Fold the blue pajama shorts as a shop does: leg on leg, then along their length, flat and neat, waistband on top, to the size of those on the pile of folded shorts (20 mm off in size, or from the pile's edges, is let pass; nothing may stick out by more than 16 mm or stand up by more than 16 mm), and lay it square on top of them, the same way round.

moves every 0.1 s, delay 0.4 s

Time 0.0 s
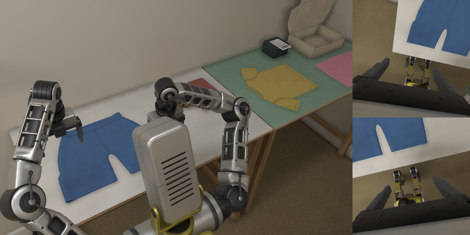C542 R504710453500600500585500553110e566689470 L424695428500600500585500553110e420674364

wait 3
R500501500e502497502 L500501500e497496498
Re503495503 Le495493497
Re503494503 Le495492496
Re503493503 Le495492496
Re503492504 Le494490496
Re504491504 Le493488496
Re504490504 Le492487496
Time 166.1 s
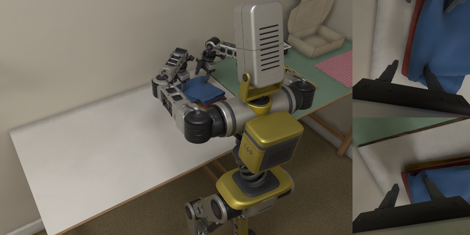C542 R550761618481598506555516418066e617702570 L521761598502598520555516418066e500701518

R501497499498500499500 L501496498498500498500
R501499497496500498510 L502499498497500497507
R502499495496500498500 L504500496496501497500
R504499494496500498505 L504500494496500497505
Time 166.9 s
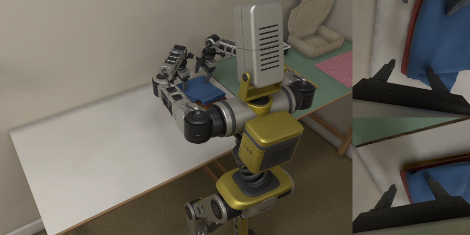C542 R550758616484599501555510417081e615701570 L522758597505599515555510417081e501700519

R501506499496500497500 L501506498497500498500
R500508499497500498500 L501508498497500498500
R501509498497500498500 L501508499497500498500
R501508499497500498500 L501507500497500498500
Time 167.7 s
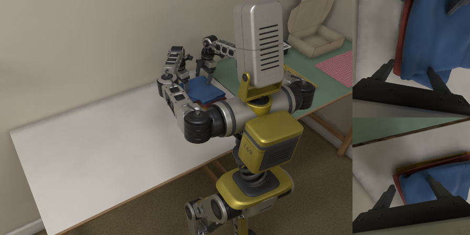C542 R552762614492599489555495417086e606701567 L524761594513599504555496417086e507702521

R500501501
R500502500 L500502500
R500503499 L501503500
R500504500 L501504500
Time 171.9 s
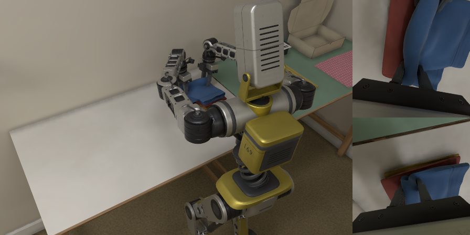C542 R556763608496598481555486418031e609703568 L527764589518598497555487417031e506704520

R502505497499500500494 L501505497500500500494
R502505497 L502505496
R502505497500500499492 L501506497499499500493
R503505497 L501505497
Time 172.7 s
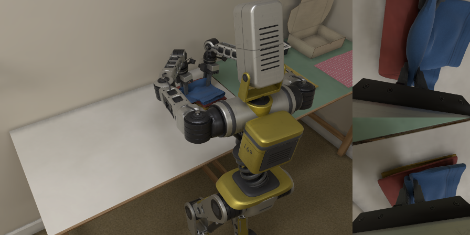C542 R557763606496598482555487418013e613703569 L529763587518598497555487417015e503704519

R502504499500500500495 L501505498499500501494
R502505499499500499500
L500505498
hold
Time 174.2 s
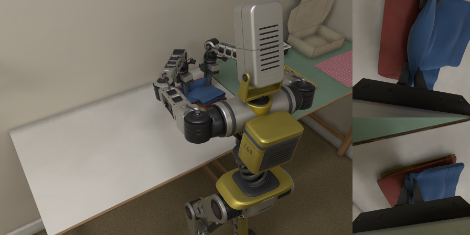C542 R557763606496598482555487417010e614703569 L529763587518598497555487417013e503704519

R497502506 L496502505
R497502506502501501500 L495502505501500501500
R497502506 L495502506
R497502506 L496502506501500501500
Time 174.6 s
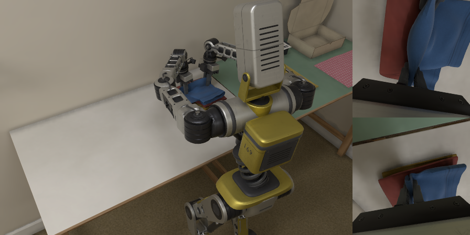C542 R557763606496598483555488417010e613703569 L529763588517598497555488417013e504704519

R497502506 L496502505
R497502506501500500500 L496502505501499501500
hold
hold
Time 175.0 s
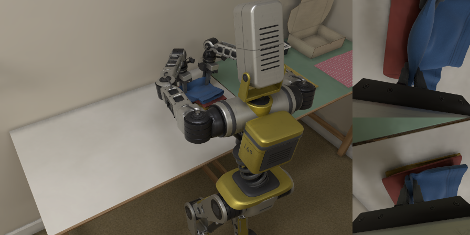C542 R556763608495599485555490417010e611703568 L527763590517599498554490417013e505704520

L498502502501500501500
hold
R500502502501500501508 L498501501501500501507
L498501502
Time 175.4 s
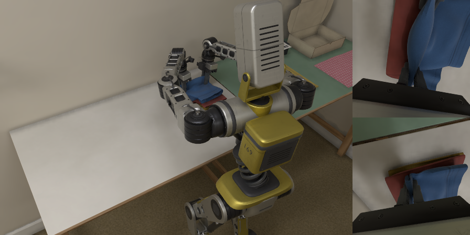C542 R554763610495599485555490417010e608702567 L526763591516599499555490417013e507703521

R499501502501501501504 L498501503501499501492
R499501503 L497500503501499501494
R499500503502500501490 L497500504501500501493
L497500504501500501500
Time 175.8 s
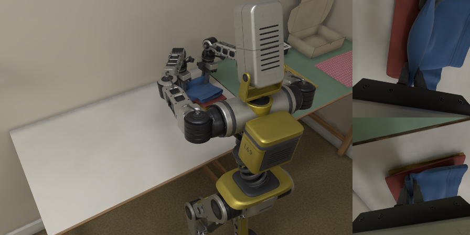C542 R554763610494599485555491417012e609702568 L526763591515599500555491417014e506703520

R500500502502500501500 L498499503502500501500
R499500502 L498499503
R499500502 L498500503501499501500
L499500502
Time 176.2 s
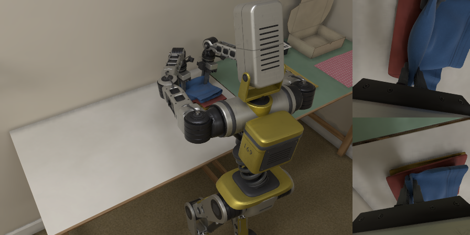C542 R554763610493599487555493417010e610702568 L526763592515599501555493417013e507703521

hold
hold
hold
R500502501501500501500 L499503500
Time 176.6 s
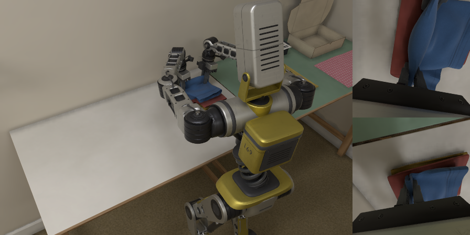C542 R554762611492599488555494417010e610702568 L525762593514599502555494417012e507703521

R500504501501500501514 L499504500501500500515
R499504502501500501510 L499504502502500501507
R498503504502500501513 L498503503502500501503
R497502505503500502500 L498502504503500502500
R496502505503500502510 L498502505503500502510
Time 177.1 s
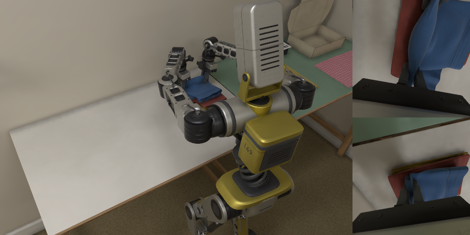C542 R554762611492599489555495417010e611702568 L525763593513599503555495417012e507703521

R496502505503500502500 L497501505503500502500
R497502504503500502510 L497502505503500502510
R496501505503500502500 L496502506503500502500
R496502505503500502510 L497501505503500502510
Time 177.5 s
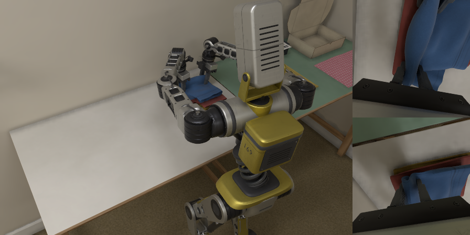C542 R553763613490599492555499417030e611703568 L524763594512599506555499417030e506703520

R496501506504500502500 L496501506503500502500
R496501505504500502510 L497501506503500502510
R496501506504500502500 L497501506504500503500
R496502505503500502510 L497501505504500502509
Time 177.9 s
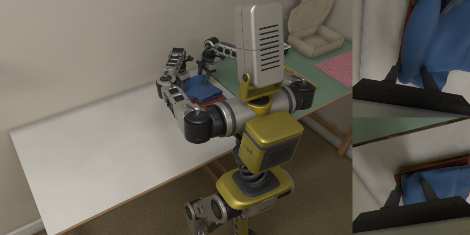C542 R552762614487599495555503417050e612703569 L523763596509599510555503417050e505703520

R496501505503500502500 L496501506504500502500
R496501505503500502510 L497501506503500502510
R496501506504500503500 L496501506503500503500
R496501505504500502510 L497501506503500503510
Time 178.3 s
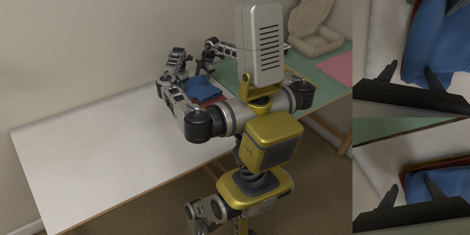C542 R550762616484599500555509417070e613702569 L521762598507599514555508417071e505703520

R496501505504500502500 L496500506504500503500
R496502504503500502500 L498501505504500502500
R497502504502500502500 L498502504
L499503503501500501500
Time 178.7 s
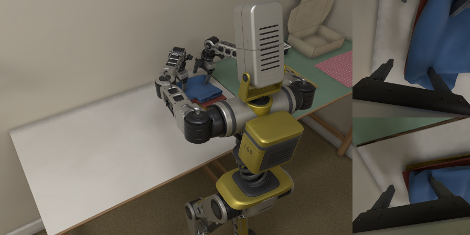C542 R549761618481598504554514417090e614702569 L520761600503598519555514417090e504702520

L499503502
hold
hold
R499500500502500501500 L499501501
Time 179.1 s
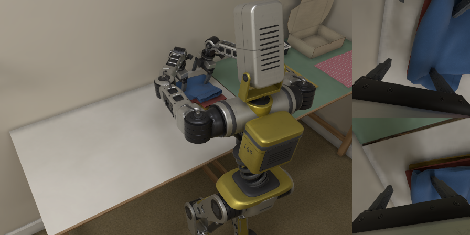C542 R548760620479597508554518418100e614702569 L519760602501597522555518418100e503702519

R500496499 L499499501
R500493500503500501500 L499497501
R500491500503500502500 L499495501
R500491500503500502500 L499494500501500501500
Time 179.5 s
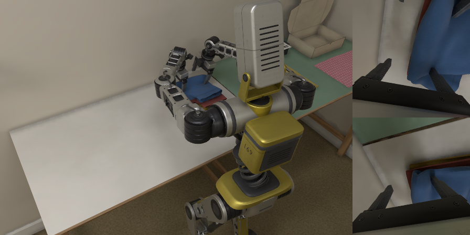C542 R548760620479597508554518418100e614702569 L519760602501597522554518418100e503702519

R500492500 L499495499
R500493502503499501500 L498496498
R499495504504499502500 L497497497
R498497506503500503500 L496497496
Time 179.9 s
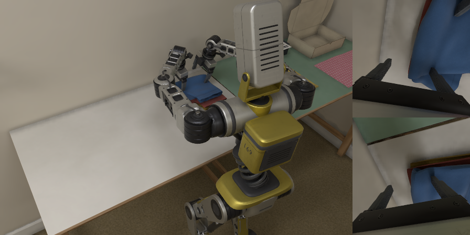C542 R548757620477597511554522419100e618701570 L519759602500597523554519418100e503701519

R497497508503500503500 L494498495e490496496
R497498509504500502500 L494499495
R496499509504500502500 L494500495
R496502508503500502500 L496502495
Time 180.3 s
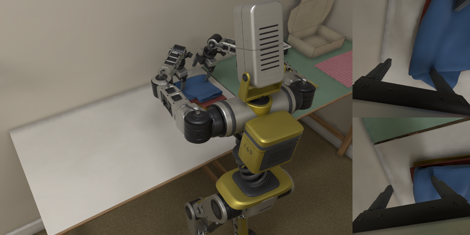C542 R548754621474595516554528420100e621700571 L518757601500597523554520418100e500701518

R496504508503500502500 L495503496
R496504508503500502500 L496504496
R496505507503500502500 L496504497
R497505507 L497503497
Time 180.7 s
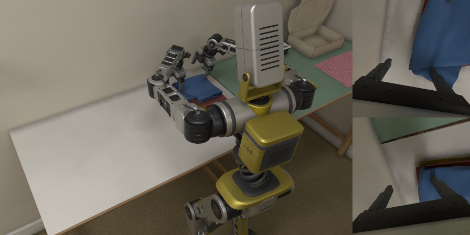C542 R546753625471593521553534422100e621700571 L515756599500597524554520418100e496700517

R497505506502500501500 L498503498
R498504504
hold
L500500500
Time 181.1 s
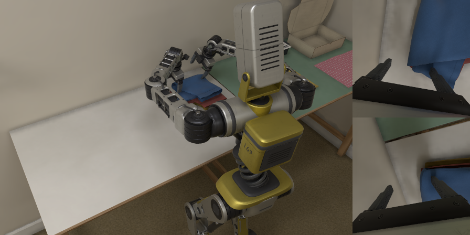C542 R545755628468592525552538423100e619702570 L513758597500597523554520418100e494701515

hold
R500500500501500500503
R500493500500501500500
R501487498498501499491
R502485495498501498500
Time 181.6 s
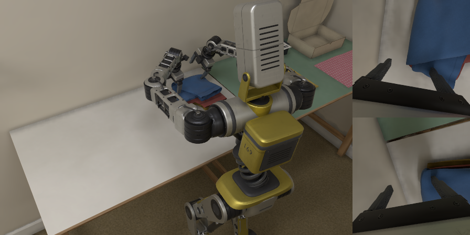C542 R544756629468591525551539424100e618702570 L513759597500597523554520418100e493701515

R503487493498501498494
R505493489497500497500 L500501500
R506498483497500496493 L500501500499500499500
R509500476497501496500 L500502500
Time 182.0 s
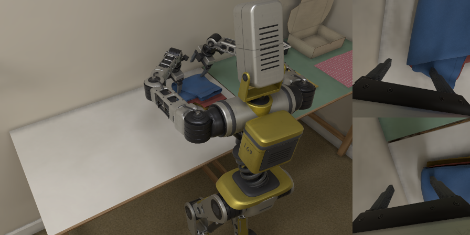C542 R544753629469592524551538423094e618701570 L513759597500597523554520418100e493701515

R511501470497501496493
R513501466497501495500 L501501500
R513501464496500495492 L500501500
R512501465496500495500 L500502499
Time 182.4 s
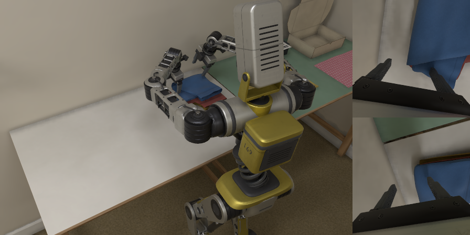C542 R547750622474594521552532421081e621698571 L513759597501597523554519418100e493701515

R512502467496501495494 L500502499
R511503470497501495500 L500502500
R510505472497500496494
R510507473497500496500 L500502500
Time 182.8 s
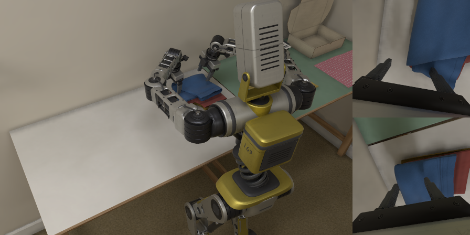C542 R553750607481597517553525419066e630698572 L513759597501597523554519418100e494701515

R510508474497500496495
R509508477497500496500 L500501500
R507508480498500497497 L500501500
R506508483498500497500 L500502500
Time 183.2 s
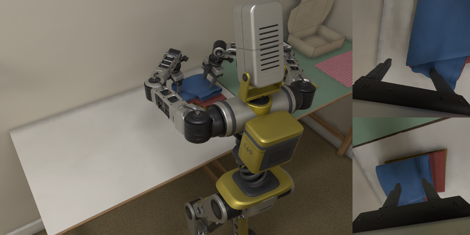C542 R558752594487598513554518418054e635698572 L513760597501597523554519418100e494702515

R505506486
R503503492499500499500
hold
R500500500
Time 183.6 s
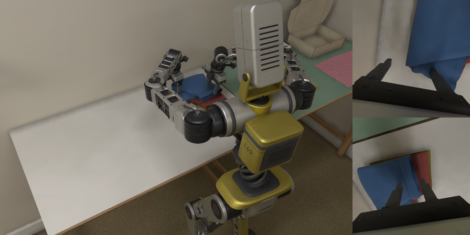C542 R561755585492599510555513417046e637699572 L513760597501597522554519418100e494702515

hold
R500500500500500500503
R499501502
R499503503501499501492 L500502500
R498505503502498502500
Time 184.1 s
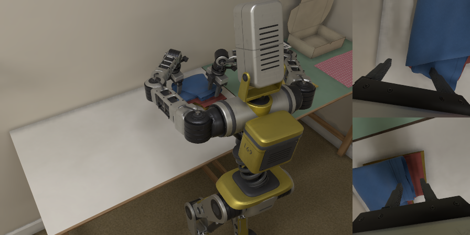C542 R563756582494599509555511417046e638700572 L513761597501597522554518418100e494702515

R499506504503498502497 L500503500
R499507504503498501500 L500504501
R499509502503498502500
R499510501 L500505500
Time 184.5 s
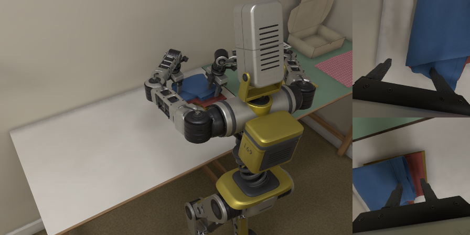C542 R562757582493599510555512417041e638700572 L513761597501597522554518418100e494702515

R499510501502500501500 L500505500501500501500
R499508501502500501500
R499507500501500501503 L500506500
R500505501500500501503
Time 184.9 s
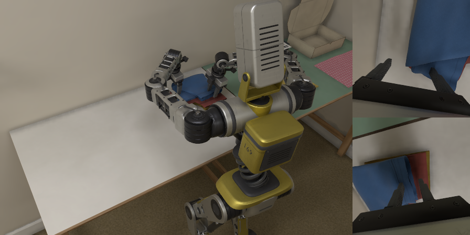C542 R562759584491599513557516420038e639701571 L513761597501598522554518418100e494702515

R500504500500500500495
hold
hold
hold
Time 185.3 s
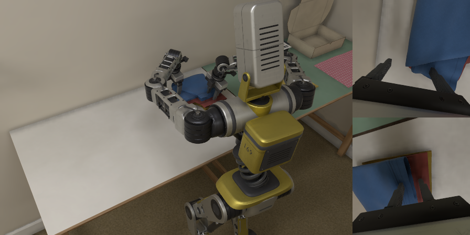C542 R562763584489598516557519420038e640703571 L513761597501597522554518418099e494702515

hold
hold
R500503500 L500505501
L500504501
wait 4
L500503500
hold
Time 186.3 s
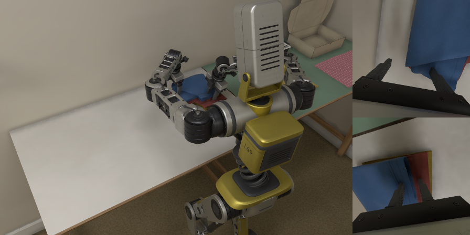C542 R562763584488598516557520420036e640703571 L513761597501598522554518418099e494702515

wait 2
R500503500499500500497
R500504501497500498507 L500504501
R499505502495500497497
R499505502495500496500
R499505502495500496497
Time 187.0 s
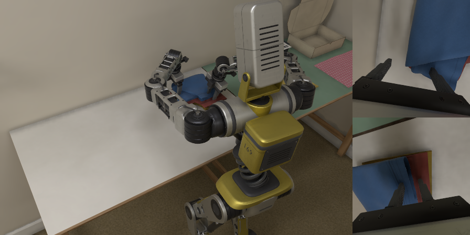C542 R562763584488598516557520420036e640703571 L513761596500597522554519418099e494702515

hold
R500505501498500499497
R499505502
R500505501499500499496
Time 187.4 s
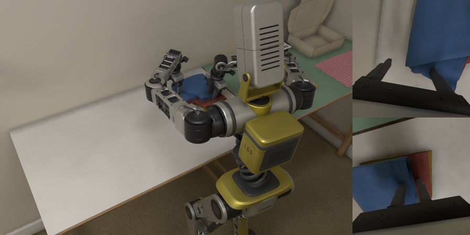C542 R561764584491599512558515420030e637703571 L513761596500597522554519418099e494702515

R499504502
R499504501500500500497
R499505502
R500505501500500501500
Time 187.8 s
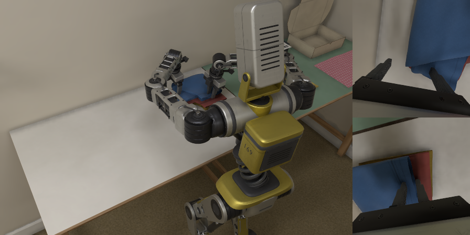C542 R561763585493599509558511419024e636703571 L513761596501597522554518418099e494702515

R500504501
hold
hold
R500505500500500499506
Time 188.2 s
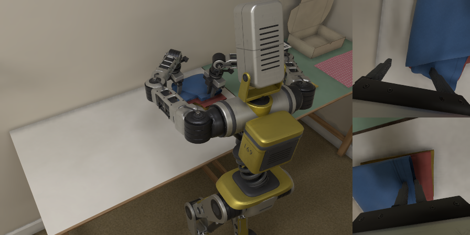C542 R560763586493599510558512419017e635703571 L513761596501597522554518418099e494702515

R501505499 L500505501
R502504499500500500506
R502505498
R502505498502500501500
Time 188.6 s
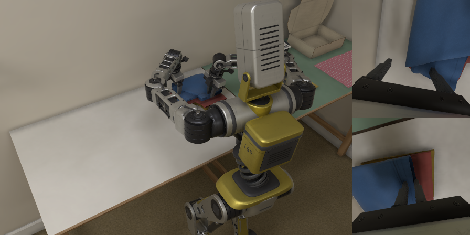C542 R560763586492599510558513420017e636703571 L513761596501597522554518418099e494702515

R501505499505500503500
R501505499504500503500
R501505499502500502500
R501504500501500501497
